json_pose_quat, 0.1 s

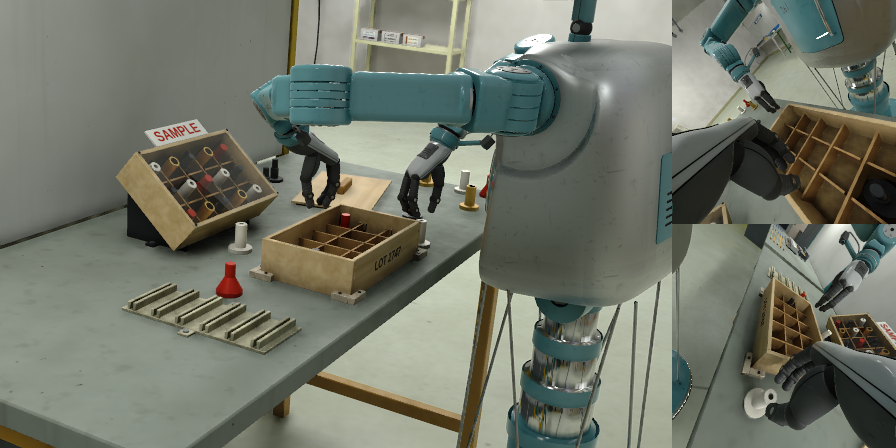R 369 -43 82, -3 -8 -100, 34 94 -9, 28, tips 15 25 124, 24 68 125, 7 68 125. L 439 225 133, 0 0 -100, 17 99 0, 15, tips 15 -31 125, 23 -62 125, 7 -62 125. Base. Camera -604 1565 628, 57 -76 -30, -78 -61 8
{"right": {"position": [0.369, -0.043, 0.082], "rotation": [0.006, -0.171, -0.984, 0.043], "gripper": 0.028, "thumb": [0.015, 0.025, 0.124], "index": [0.024, 0.068, 0.125], "middle": [0.007, 0.068, 0.125]}, "left": {"position": [0.439, 0.225, 0.133], "rotation": [0.000, 0.086, 0.996, -0.001], "gripper": 0.015, "thumb": [0.015, -0.031, 0.125], "index": [0.023, -0.062, 0.125], "middle": [0.007, -0.062, 0.125]}, "base": [0.000, 0.000, 0.000]}

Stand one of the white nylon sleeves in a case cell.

{"right": {"position": [0.369, -0.043, 0.075], "middle": [0.006, 0.068, 0.125]}, "left": {"gripper": 0.016}}
